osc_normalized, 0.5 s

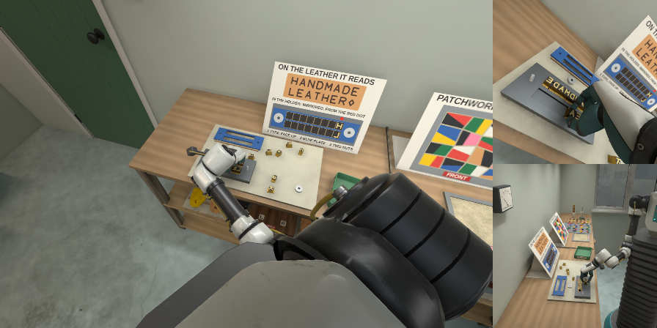R 455 -294 49, 0 0 -100, 57 -82 0, 9, tips 15 30 124, 16 62 125, 7 45 62, -10 43 56, -22 42 51. Base. Head -38 55. Camera 48 -48 739, 45 -36 -82, -62 -78 0

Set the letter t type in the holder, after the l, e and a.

[0.001, -0.061, 0.169, -0.002, -0.004, 0.202, 0.71, -0.001, -0.025, 0.006, -0.007, 0.033, 0.007, 0.000, -0.013, 0.047, 0.002, -0.017, 0.041, -0.004, -0.007, 0.026, 0.000, 0.000, 0.000, 0.000, 0.000]
